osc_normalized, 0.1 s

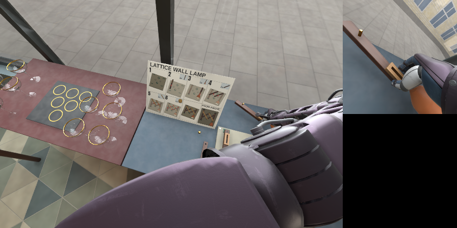R 212 -608 64, 0 -2 -100, 51 -86 2, 18, tips 14 23 104, 17 54 105, 3 53 105, -11 52 102, -24 49 92. Base. Head -22 63. Camera 109 -29 750, 42 -17 -89, -38 -92 0

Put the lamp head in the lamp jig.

[-0.131, 0.080, 0.022, -0.022, 0.011, -0.150, 0.91, 0.000, 0.000, 0.000, 0.000, 0.000, 0.000, 0.000, 0.000, 0.000, 0.000, 0.000, 0.000, 0.000, 0.000, 0.000, 0.000, 0.000, 0.000, 0.000, 0.000]
